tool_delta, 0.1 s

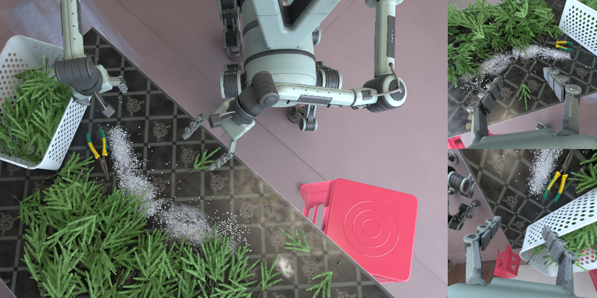R -323 925 398, -8 98 20, -93 0 -36, 90. L -63 919 243, -61 70 -37, -64 -17 75, 90. Camera 1095, 0 97 26, 100 0 0

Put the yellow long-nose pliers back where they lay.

done
